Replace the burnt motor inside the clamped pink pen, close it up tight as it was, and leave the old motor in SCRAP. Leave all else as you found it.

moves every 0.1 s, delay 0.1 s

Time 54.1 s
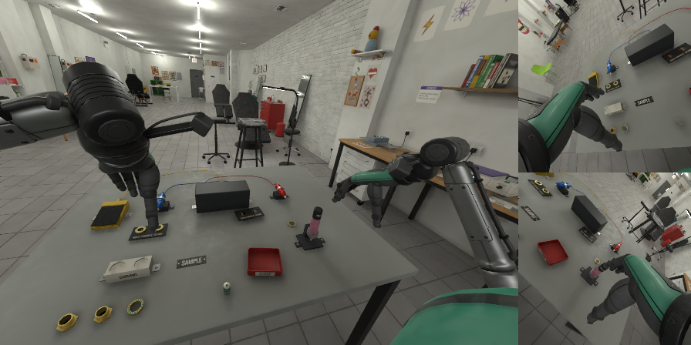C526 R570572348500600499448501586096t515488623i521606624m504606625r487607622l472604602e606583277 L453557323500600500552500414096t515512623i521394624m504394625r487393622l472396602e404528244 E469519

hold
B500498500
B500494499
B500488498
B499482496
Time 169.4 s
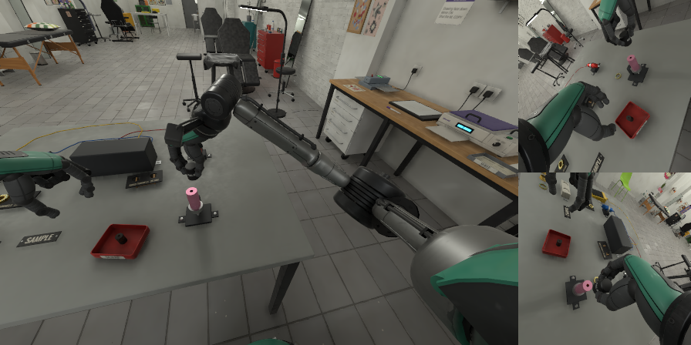C542 R461580334501600500409501541021t515528624i524564625m506566625r490543556l478542551e558568309 L408576307500600500464500407042t515482625i524425626m507424625r490460566l479460559e377532206 E480534

R496517500t502526491m500487495 L480497487499489500500
R501509501t502523492i498488496m500488495 L490498494
Rt502518494i498491497m500490496 L497499499500499501500
hold
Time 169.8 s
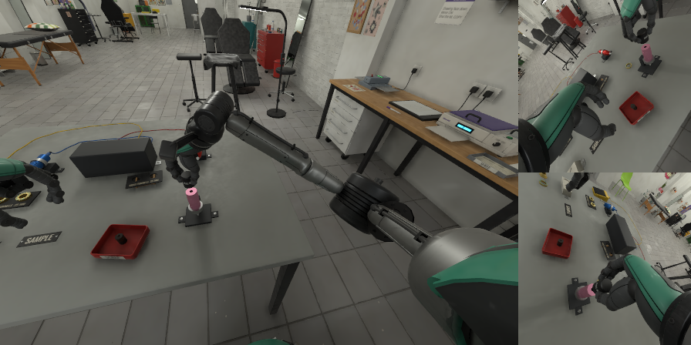C542 R459585334501600500409501541022t515528624i524564625m506566625r490543556l478542551e556570307 L400575302500600499477499403042t515482625i524425626m507424625r490460566l479460559e378533197 E480534

R500499500
hold
hold
R499499500
hold
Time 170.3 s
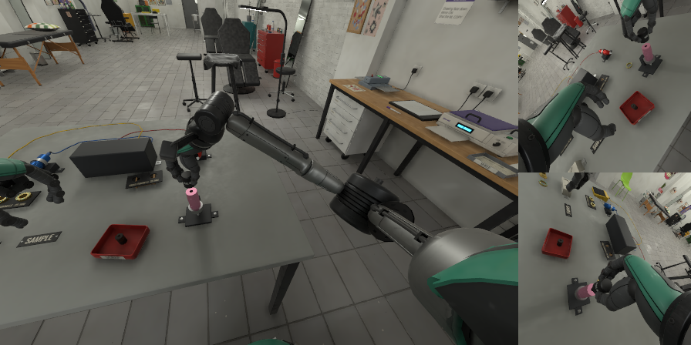C542 R459585334500600500409500541022t515528624i524565625m506566625r490543556l478542551e556570307 L400575302500600500478499403042t515482625i524425626m507424625r490460566l479460559e378533197 E480534

hold
hold
R500506499
R499511499
R499513500
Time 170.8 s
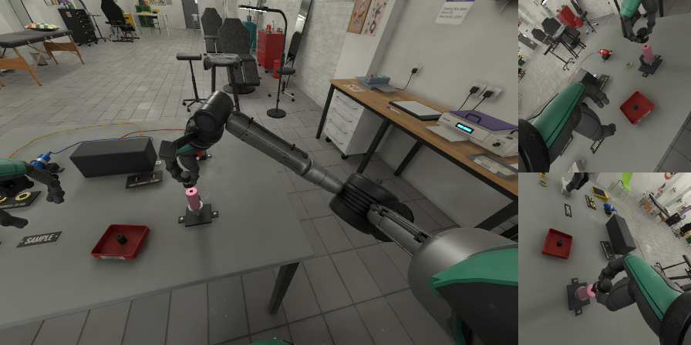C542 R458586334500600500409500541022t515528624i524565625m506566625r490543556l478542551e556571307 L400575302500600500477499403042t515482625i524425626m507424625r490460566l479460559e378533197 E480534

R500510500
R501509500
R500507500
R500508500t501520494i498490497
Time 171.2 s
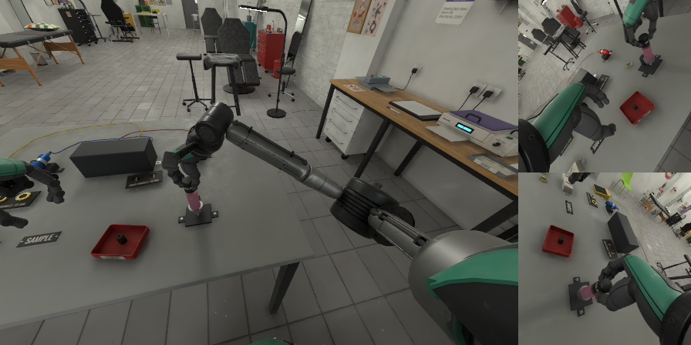C542 R458590334500600500409500541022t515528624i524564625m506566625r490543556l478542551e557573306 L400575302500600500477499403042t515482625i524425626m507424625r490460566l479460559e378533197 E480534

R500510500t502523493i498489497m500489496 L500500500
R501512500t502526491i498487496m500488495
R501515501t502527490m499487495
R501517501m499488496
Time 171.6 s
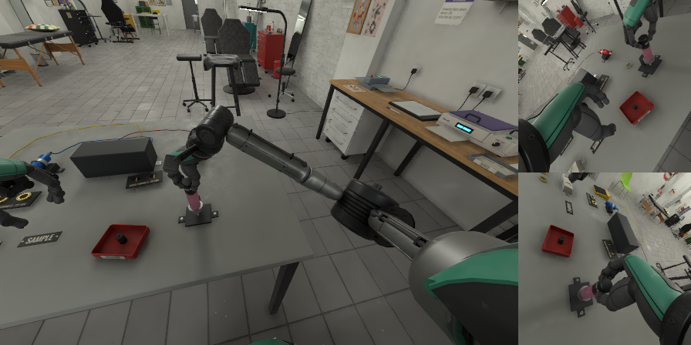C542 R458591334499600501409499541022t515528624i524564625m507565624r490543556l478542551e557573306 L400575302500600500477500403042t515482625i524425626m507424625r490460566l479460559e377533198 E480534

R501518501m499488496
hold
hold
hold
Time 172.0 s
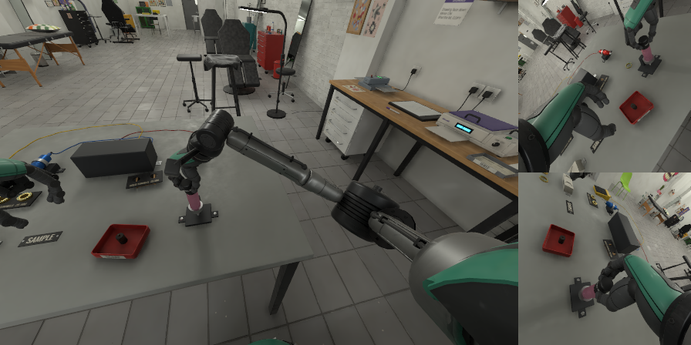C542 R457593334499600501409499541021t516528623i524564625m505565624r490543556l478542551e557574306 L400575302500600500477500403042t515482625i524425626m507424625r490460566l479460559e377534198 E480534

R502516503
R502518503499500499500
hold
R501512501
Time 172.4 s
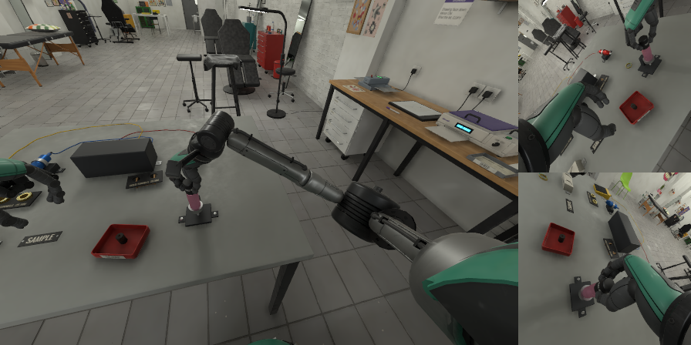C542 R458594334499600501409499541021t516528623i524563625m505565624r490543556l478542551e557575306 L400575302500600500477500403042t515482625i524425626m507424625r490460566l479460559e377534198 E480534

hold
hold
R501506501
R501502501
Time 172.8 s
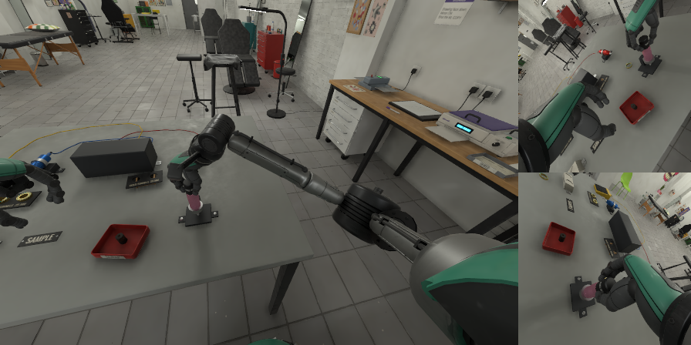C542 R458595334499600501409499541021t516528623i524563625m505565624r490543556l478542551e558575305 L400575302500600500477500403042t515482625i524425626m507424625r490460566l479460559e377533198 E480534

R500499501
R500497501
hold
hold
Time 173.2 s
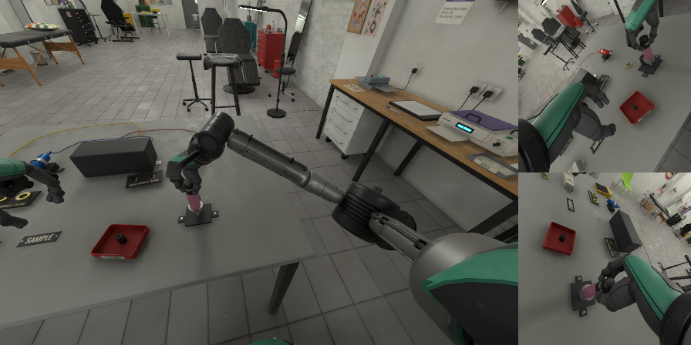C542 R458594334500600500409500541021t516528624i524563625m505565625r490543556l478542551e558574305 L401575302500600500477499403042t515482625i524425626m507424625r490460566l479460559e378533197 E480534

R500498501500498500500t501520494i499491497m500490496
R500499501500497500500t500507498i499497499m500496499
R500499501500497500500t500499500i500501500m500501500
Rt499499500i500501500
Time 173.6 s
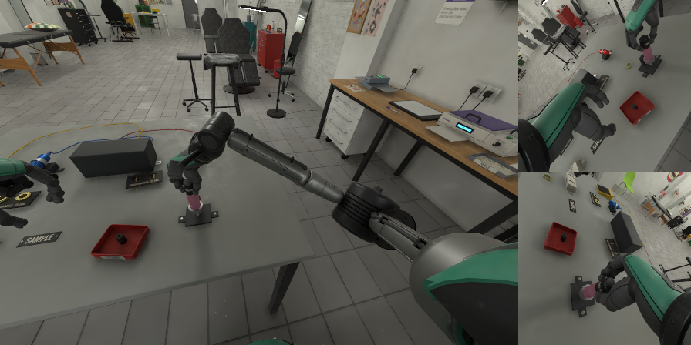C542 R458594334500600500408500539023t517527624i524564625m505566625r490543556l478542551e558574305 L400575302500600500477500403042t515482625i524425626m507424625r490460566l479460559e378533197 E480534

Rt499499500i500502500m500502500
R501498500t499499500i500502500m500503500
R500492499t499495500i500507500m500506500r500499501l500499501
R500483499t499491500i500510500m501509500r500499502
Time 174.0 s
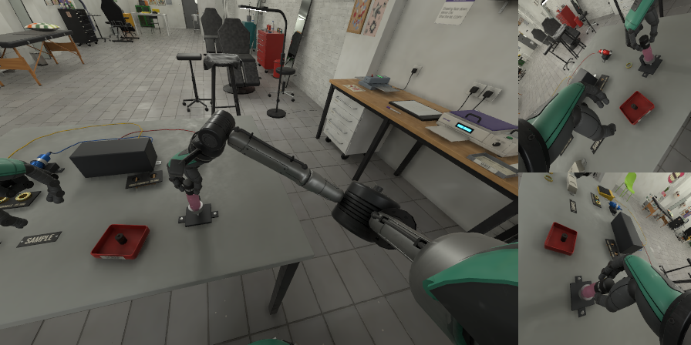C542 R458594334500600500407500538028t516525624i524567625m505569625r490543556l478542551e558574305 L400575302500600500477499403042t515482625i524425626m507424625r490460566l479460559e378533197 E480534

R500472499t499493500m501506500r500498506l501498505
R501464500r500499504l501499503
R505462501m500501500r500499507l501499506
R512465502
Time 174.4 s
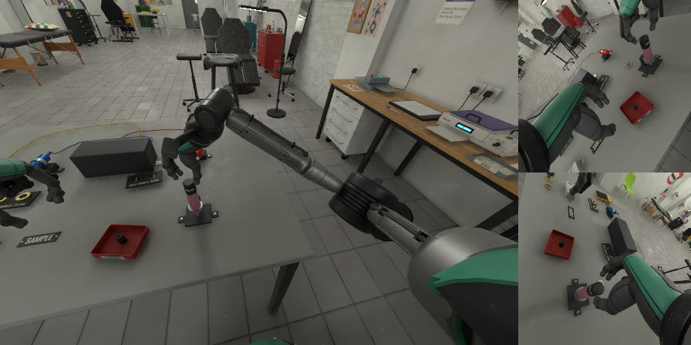C542 R458582334500600500407500538043t515517624i524576625m506576625r490541561l478540555e556570307 L400575302500600500477499403042t515482625i524425626m507424625r490460566l479460559e378533197 E480534

R525472504r500499503l500499504
R537478506r500500502
R546486508
R549492508
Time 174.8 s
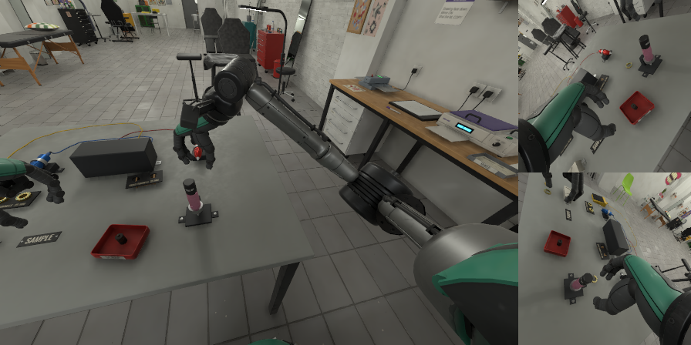C542 R470571336500600500407500538044t515517624i524576625m506576625r490540566l478539559e561566309 L400575302500600500477500403042t515482625i524425626m507424625r490460566l479460559e378533197 E480534

R547496508e539498493
R542497507
R532498505
R522498503
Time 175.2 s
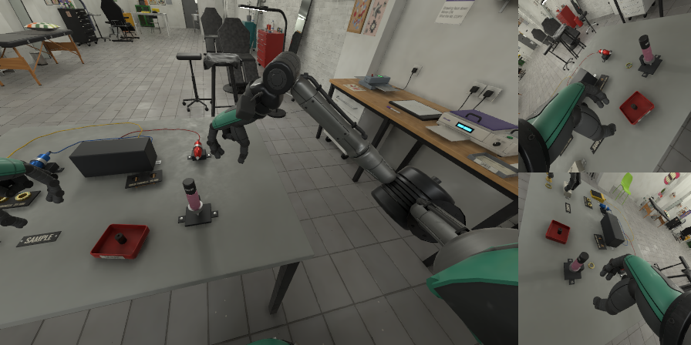C542 R488569339500600501407500538044t515517624i524576625m506576625r490541566l478539560e576565306 L400575302500600500477499403042t515482625i524425626m507424625r490460566l479460559e378533197 E480534

R511499502
hold
hold
hold
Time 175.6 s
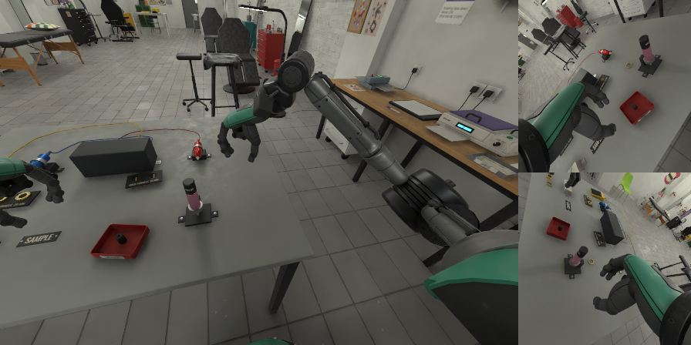C542 R492569340500600500407500538044t515517624i524576625m506576625r490541566l478539560e581565305 L400575302500600500477500403042t515482625i524425626m507424625r490460566l479460559e378533197 E480534

hold
hold
hold
hold
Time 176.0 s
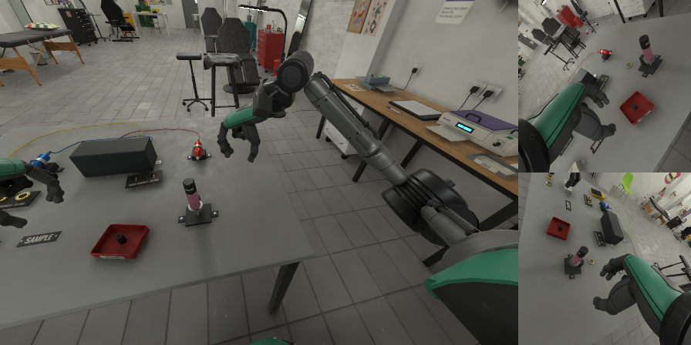C542 R492569340500600500407500538044t515517624i524576625m506576625r490541566l478539560e581565305 L400575302500600500477499403042t515482625i524425626m507424625r490460566l479460559e378533197 E480534

hold
hold
hold
hold
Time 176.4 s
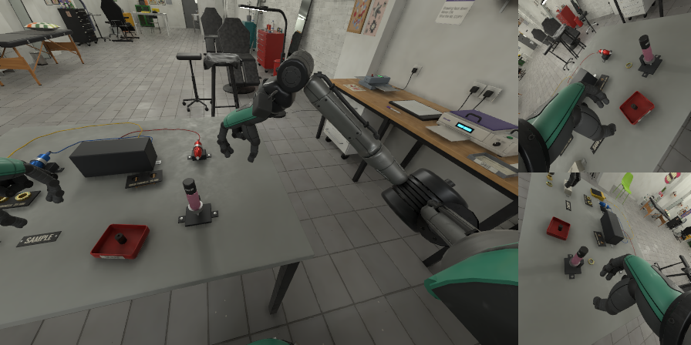C542 R492569340500600500407500538044t515517624i524576625m506576625r490541566l478539560e581565305 L401575302500600500477499403042t515482625i524425626m507424625r490460566l479460559e378533197 E480534

done
